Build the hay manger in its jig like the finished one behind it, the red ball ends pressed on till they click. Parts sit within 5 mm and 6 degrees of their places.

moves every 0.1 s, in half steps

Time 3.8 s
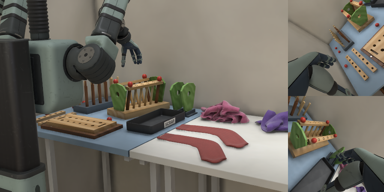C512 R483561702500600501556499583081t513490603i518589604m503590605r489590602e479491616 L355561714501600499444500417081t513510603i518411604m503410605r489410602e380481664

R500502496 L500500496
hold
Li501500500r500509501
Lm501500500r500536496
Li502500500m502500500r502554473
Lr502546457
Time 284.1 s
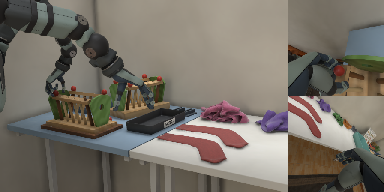C512 R489570536500600500597500524081t513490603i518589604m503590605r489590602e409499497 L399592704515597520596481522035t513484604i520436606m505437605r492466555e391486666

L504508502i499505499
L500492500i499506499
L498476497
L494464492i499507499
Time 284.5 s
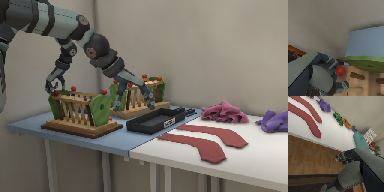C512 R490570537500600500597500524081t513490603i518589604m503590605r489590602e409500497 L400589704515597520596481522035t513484604i520435606m505437605r492466555e389484664

L493464490
L494478495i500505499
Li501498500
Li501496500
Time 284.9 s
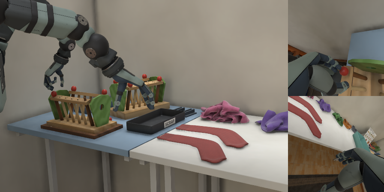C512 R489570536500600500597500524081t513490603i518589604m503590605r489590602e409500497 L399584703515597520596480522031t513484604i520442605m505438605r492466555e386482661

Li500496501
hold
hold
L500488497501502502500t500503500i500496500m500496500
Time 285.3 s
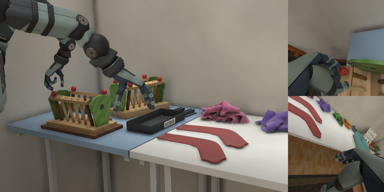C512 R489570536500600500597500524081t513490603i518589604m503590605r489590602e409500497 L399584703515597520596480522033t513484604i520438606m505438605r492466555e386482661

L510478500500508503500t500507500i500493500m500493500
L540490515499524508500t500509500i500491500m500491500e535516473
L572508529498538511500e569542476
L593518537496546515500
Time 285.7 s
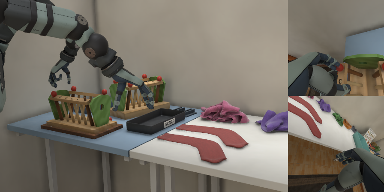C512 R489570536500600500597500524081t513490603i518589604m503590605r489590602e409500497 L408582706513598517599486506049t513491604i520430606m505430606r492466555e393485657

L597518539496548515500
L595518540495550513500
L592518540494550512500
L589522539495548511500
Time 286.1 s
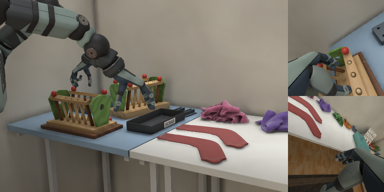C512 R490570536500600500597500524081t513490603i518589604m503590605r489590602e409500497 L429586714507599509595496470052t513493604i520429606m505428605r492466555e408500655

L587532536494546509500
L580546534493542507500
L569560532495538506500
L555572525495530503500
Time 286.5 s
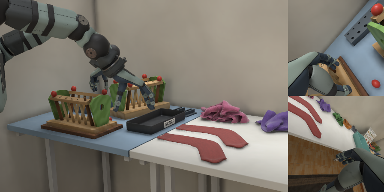C512 R490570536500600500597500524081t513490603i518589604m503590605r489590602e409500497 L447595721501600502581500441052t513493604i520429606m505428605r492466555e417517658

L540580518496522501500
L524584513497516500500
L513584508500510500500
L505570504
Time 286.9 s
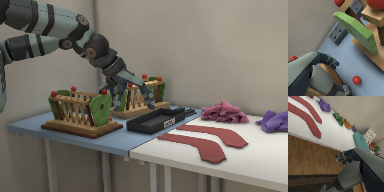C512 R489570536500600500597500524081t513490603i518589604m503590605r489590602e409500497 L454613724500600500573500431052t513493604i520429606m505428605r492466555e421532663

L501552502
L497526500
L496508501
hold
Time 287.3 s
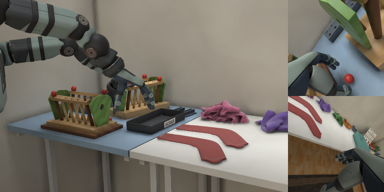C512 R489570536500600500597500524081t513490603i518589604m503590605r489590602e409500497 L454619724500600500572500431052t513493604i520429606m505428605r492466555e421537665

hold
L493520500t500497500i500501500m500502500
L487540499t500494500i500504500m500505500
L490546500
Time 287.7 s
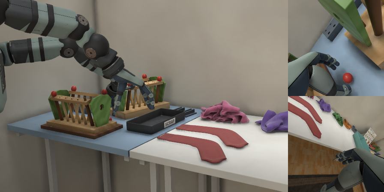C512 R489570536500600500597500524081t513490603i518589604m503590605r489590602e409500497 L453623724500600501573500431048t513491604i520430606m505430606r492466555e421539665

L494540499t500495500i500504500m500505500
L497526500t500496500i500505500m500505500
L497510500t500496500i500505500m500505500
Lt500496500i500505500m500505500
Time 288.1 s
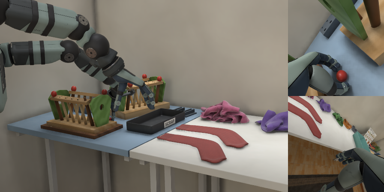C512 R490570536500600500597500524081t513490603i518589604m503590605r489590602e409500497 L453629724500600501573500431037t513485604i520435606m505436606r492466555e421544666

Lt500496500i500506500m500505500
Lt500496500i500506500m500505500
Lt500496500i500506500m500506500
Lt500496500i500506500m500506500
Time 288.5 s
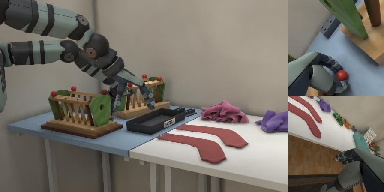C512 R489570536500600500597500524081t513490603i518589604m503590605r489590602e409500497 L453629724500600501573500431026t513481604i520442606m505442606r492466555e421543666

Lt500496500i500506500m500506500
Lt500496500i500506500m500506500
Lt500501500i500502500m500506500
Lt500498499i500503499m500501499
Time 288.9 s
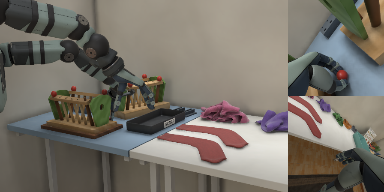C512 R489570536500600500597500524081t513490603i518589604m503590605r489590602e409500497 L453629724500600501573500431020t513480605i520447606m505448606r492466555e421543666

Lt500492498i500504498m500502498r500500499
Lt501487497i499505498m500502498r500500497
Lt501487497i499506498m500504498
L498498501
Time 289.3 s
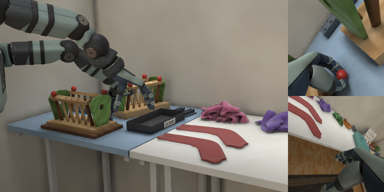C512 R489570536500600500597500524081t513490603i518589604m503590605r489590602e409500497 L453629724500600501573500431017t513478604i520447605m505449605r492466553e421543666

L500482503i499507498r500500498
L502460506r500500498
L504434509r500500498
L504414509500498500500
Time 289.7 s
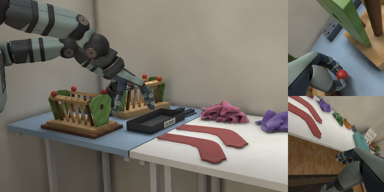C512 R490570536500600500597500524081t513490603i518589604m503590605r489590602e409500497 L454620725500600500573500431017t513478604i520447605m505449605r492466551e421538665

L502402503502494499500r500500498
L497398492502488499500
L489400478502484496500
L482406464504480495500t502489497r500499498
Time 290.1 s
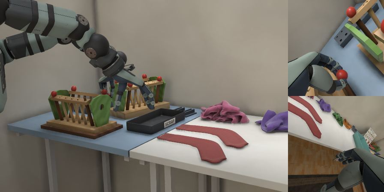C512 R489570536500600500597500524081t513490603i518589604m503590605r489590602e409500497 L454598723502600502578500437017t513478604i520447605m505449605r492466549e419523662

L473418445505474494500
L467430430505470494500
L460444420505466494500
L457456415506464491500r500499499e462436451
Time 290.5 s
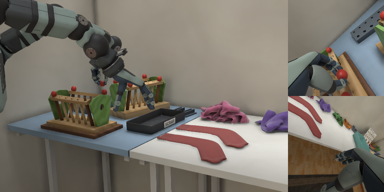C512 R489570536500600500597500524081t513490603i518589604m503590605r489590602e409500497 L448583711506600506588498452017t513477604i520447605m505449605r492465548e412506652

L455470409506462488500
L453478406505460489500
L453488406504460488500
L454498408504460488500
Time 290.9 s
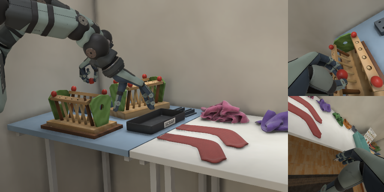C512 R489570536500600500597500524081t513490603i518589604m503590605r489590602e409500497 L439576691511598514597492479017t513477604i520447605m505449605r492465547e402493645

L457512413504462488500
L464524425502468489500e470474544
L480536458500480493500e495496548
L496542491e513512532
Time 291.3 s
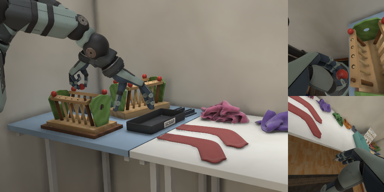C512 R489570536500600500597500524081t513490603i518589604m503590605r489590602e409499497 L431579674516597520599483503017t513477604i520447605m505449605r492465547e395487653

L501530504500498500500
L500512503
hold
hold
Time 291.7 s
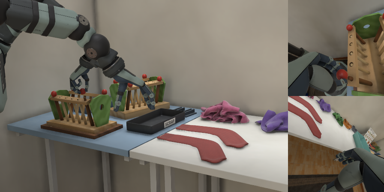C512 R490571536500600500597500524081t513490603i518589604m503590605r489590602e409499497 L431584674515597521598483505017t513477604i520447605m505449605r492465547e397489655

hold
L500506503
L501510502
L501512502
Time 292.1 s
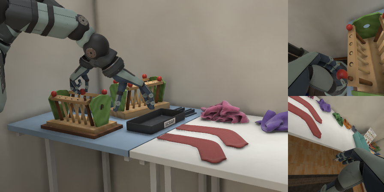C512 R489570536500600500597500524081t513490603i518589604m503590605r489590602e409499497 L431585674515597521598483505017t513477604i520447605m505449605r492465547e398489655

L500512500
L500510500503500500500
L498510501
L500512503
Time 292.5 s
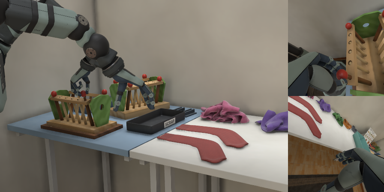C512 R489570536500600500597500524081t513490603i518589604m503590605r489590602e409499497 L432587673515596522599484505017t513477604i520447605m505449605r492465547e399491655

L500512503
L499512506
L498512504
L500510503
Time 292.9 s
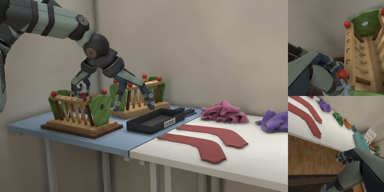C512 R489570536500600500597500524081t513490603i518589604m503590605r489590602e409499497 L432589674515596522599484505017t513477604i520447605m505449605r492465547e401492655

L500510503
L498512504
L498512504
hold
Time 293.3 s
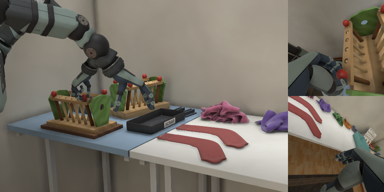C512 R489570536500600500597500524081t513490603i518589604m503590605r489590602e409499497 L433591674515596522599484505017t513477604i520447605m505449605r492465547e402493656

hold
hold
Lt501494499i499504499m500501500
Lt500499500i500501500m500501500
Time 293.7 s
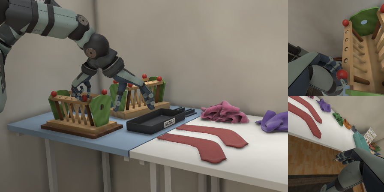C512 R489570536500600500597500524081t513490603i518589604m503590605r489590602e409499497 L433591674515596522599484505017t513477604i520447605m505449605r492465547e402493656

Lt500501500i500499500m500499500
hold
Lt500501500i500499500m500499500
Li500499500m500498500
